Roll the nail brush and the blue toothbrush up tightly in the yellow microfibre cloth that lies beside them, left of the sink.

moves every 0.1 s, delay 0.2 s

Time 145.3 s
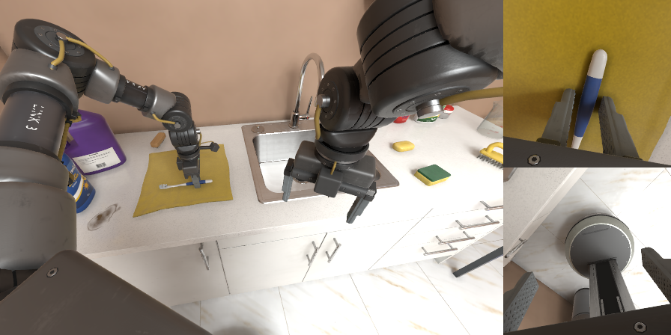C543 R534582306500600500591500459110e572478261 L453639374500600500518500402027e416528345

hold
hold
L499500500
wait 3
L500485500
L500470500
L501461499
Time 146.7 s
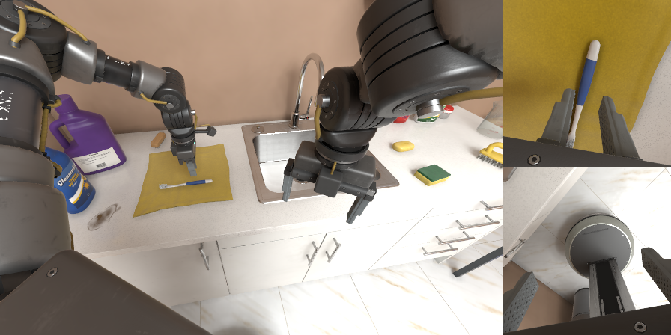C543 R534582306500600500591500459110e572478261 L453621373500600500518500402027e413517339

L492489455e474495484
L492492456e477496484
L495495472e487497490
L498498489e495499496
L501500499
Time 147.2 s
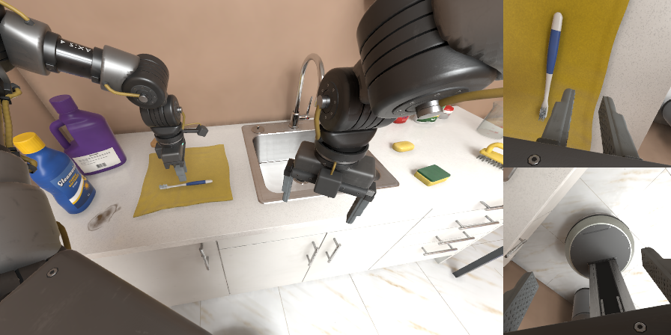C543 R534582306500600500591500459110e572478262 L450612356501600501518500402027e402512331

hold
hold
hold
L498499500
L497498501501499500500
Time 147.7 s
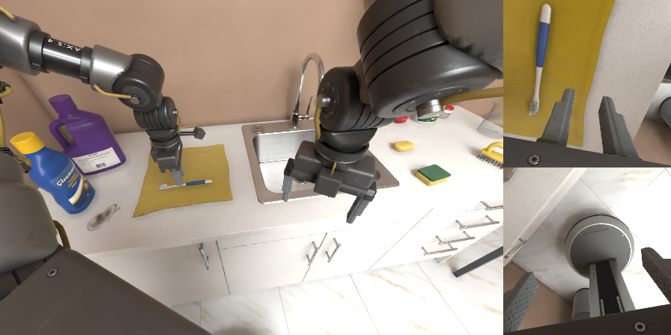C543 R534582305500600500591500459110e572478261 L449612353500600500518500402027e400511330

L494497501501497500500
L492496501501496500500
L489495502501495500500e492497492
L487495502501494499500e490496490
L485494502501493499500e488497489
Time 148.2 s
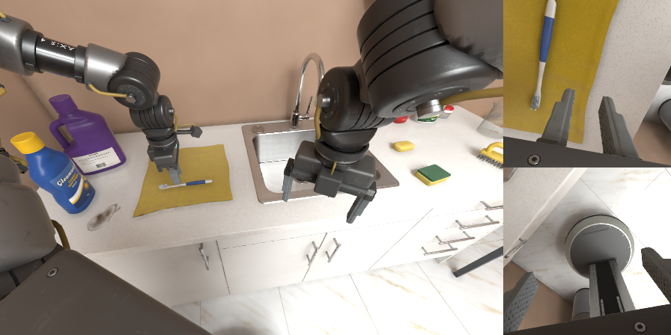C543 R534582306500600500591500459110e572478261 L447611353500600501522501402027e398511328

L483493501501492499500e484498487
L481493501501491498500e483499485
L480493500501491498500e482500484
L480494500501490498500e480502483
L480495498501489497500e479504481
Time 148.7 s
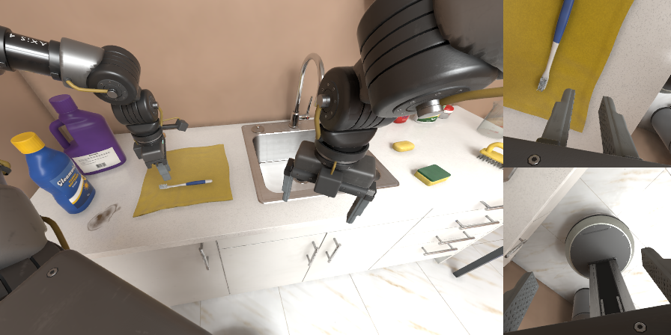C543 R534582306500600500591500459110e572478261 L439608354503600503534502406027e391510322

L480496497500488496500e477506480
L480497496500488495500e477508480
L482499495499488495500e477511481
L484501493499488494500e477514480
L487503492498488493500e477517480
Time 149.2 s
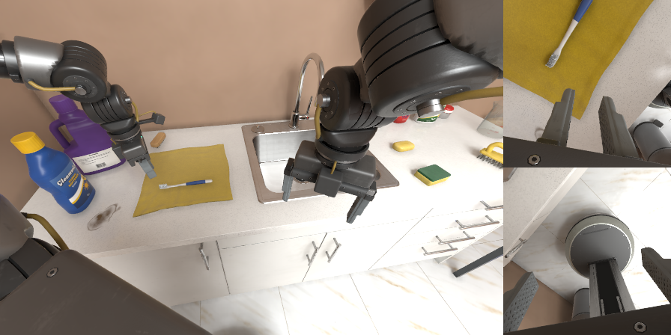C543 R534582306500600500591500459110e572478261 L429605353508600505552500414027e380513312

L490505491498488492500e479519481
L494507491497489492500
L498508491497490491500
L503510491496491490500
L508511491495492490500e484533491
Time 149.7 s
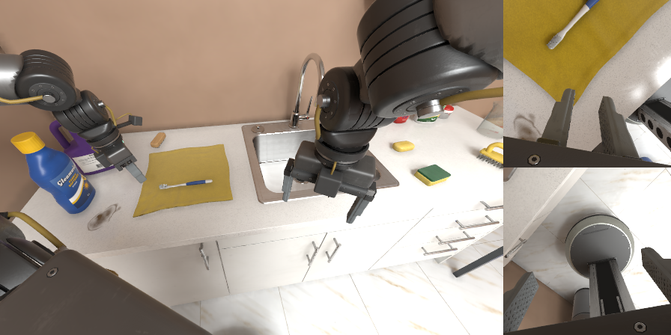C543 R534582306500600500591500459110e572478261 L423607349520598504568489427027e368522302

L512512492495493490500e488534495
L518512492494494489500e491534498
L523511493494496489500e494535502
L527510494494498490500e497534507
L531508494494499490500e502533511
